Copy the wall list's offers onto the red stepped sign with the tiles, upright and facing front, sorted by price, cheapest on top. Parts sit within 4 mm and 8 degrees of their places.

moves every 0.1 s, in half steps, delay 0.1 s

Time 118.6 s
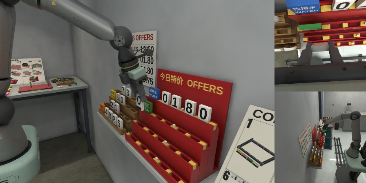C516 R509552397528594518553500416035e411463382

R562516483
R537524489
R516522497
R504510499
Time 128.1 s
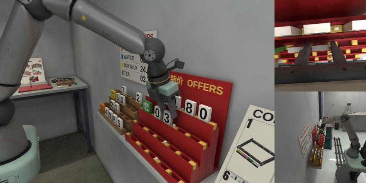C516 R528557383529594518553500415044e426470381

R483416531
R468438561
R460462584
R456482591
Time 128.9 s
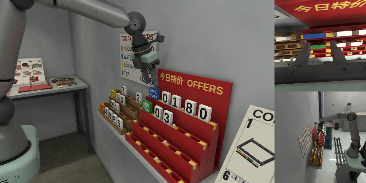C516 R514540411529594518553500415044e410463386

R452500596
R454500596
R452502594
R452502594
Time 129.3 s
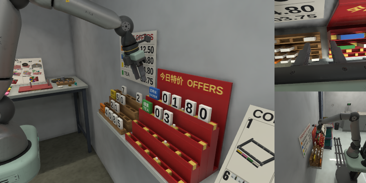C516 R503540432529594518553500415044e405462389

R452500594
R452500594
R454506594
R454514594
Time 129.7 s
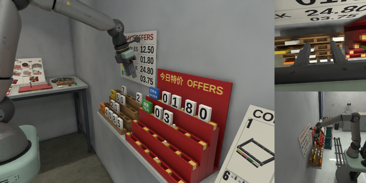C516 R492540453529594518553500415044e402462394

R458534585
R465558565e506514542
R479574542e507514539
R491576518
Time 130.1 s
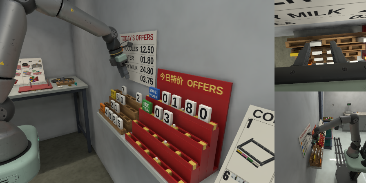C516 R483548471529594518553500415044e403465402

R498566502
R500550498
R500530500
hold
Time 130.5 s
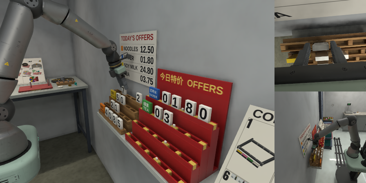C516 R482563473529594518553500415044e406467407

R500502498
R500500498
hold
R500498500500500500482
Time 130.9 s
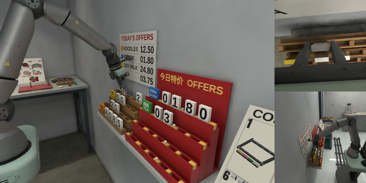C516 R482564473529594518553500415044e406467407

hold
hold
hold
R500486500
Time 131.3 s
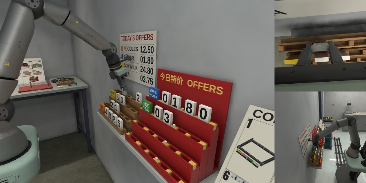C516 R482564473529594518553500415035e406467407

R500458500
R505436485
R513428459
R520438431
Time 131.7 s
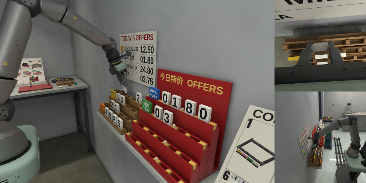C516 R482555472529594518554500416035e404466404

R524458410
R529478401
R530488399
R532494397
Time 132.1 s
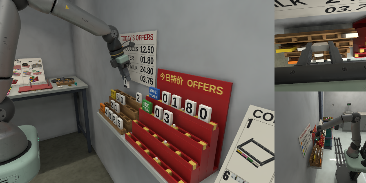C516 R488545454529594518553500415035e400462393

R534496396
R539496399
R541496401
R545496400
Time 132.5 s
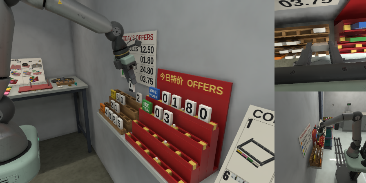C516 R495544431529594519554500416035e399461387

R548496404
R552496405
R556496406
R559496408
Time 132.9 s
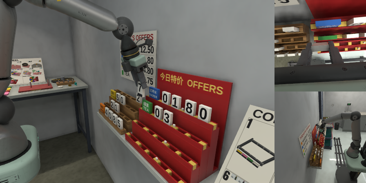C516 R508543407529594518554500416035e406462384

R561494412
R564496413
R568498415
R568504417
